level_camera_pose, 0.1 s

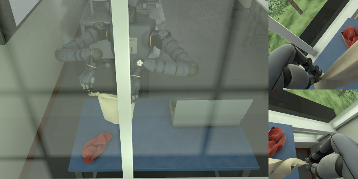R -278 961 1258, 0 100 0, -59 0 -81, 0, tips 16 41 125, 21 51 126, 5 40 122, -10 43 56, -22 42 51. L -39 982 1189, 0 100 0, 37 -1 93, 0, tips 12 -40 125, 24 -46 124, 6 -52 126, -10 -43 56, -22 -41 51. Base. Camera 1272, -1 60 80, 100 2 0
R430740564500600500441500419000t500500500i500500500m500500500r500500500l500500500 L490745547500600500537499593000t500500500i500500500m500500500r500500500l500500500 B500500500

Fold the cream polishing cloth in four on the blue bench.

Rt503531486i498483493m499494496l501500501 L490745547500600500537500593000t506469486i494512494m499515491l501501501
